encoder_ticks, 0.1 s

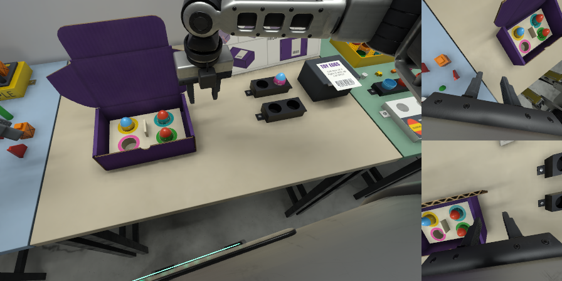R joints 80 33 -88 100 75 -86 71, 461 -111 109, 12 0 -99, -5 -100 0, 46. L joints 93 70 -98 103 104 -68 -20, 447 286 151, 12 -35 -93, -77 -63 14, 40. Torso joints 416. Base. Head -17 57. Camera 106 -21 476, 52 -16 -84, -30 -96 0
2963,2424,1048,3189,2905,1071,2852,46,3101,2845,935,3215,3233,1274,1818,40,416,0,0,2048,1853,2700

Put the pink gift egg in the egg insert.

2961,2521,1043,3224,2915,1086,2792,46,3098,2845,933,3215,3231,1278,1818,40,419,0,0,2048,1853,2700
